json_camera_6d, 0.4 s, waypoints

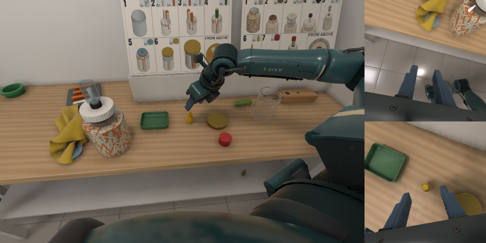R 44 -64 583, -29 42 86, 75 -47 48, 52. L -349 102 252, -6 34 94, 99 -8 10, 28. Camera 475, 0 -71 -71
{"right": {"position": [0.044, -0.064, 0.583], "rotation": [-0.600, -0.780, 0.176, 0.745, -0.465, 0.478], "gripper": 0.052}, "left": {"position": [-0.349, 0.102, 0.252], "rotation": [-0.111, -0.938, 0.328, 0.992, -0.083, 0.096], "gripper": 0.028}}

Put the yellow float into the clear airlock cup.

{"right": {"position": [0.034, -0.041, 0.621], "rotation": [-0.601, -0.780, 0.176, 0.745, -0.466, 0.478], "gripper": 0.034}, "left": {"position": [-0.349, 0.102, 0.252], "rotation": [-0.111, -0.938, 0.328, 0.992, -0.083, 0.096], "gripper": 0.028}}
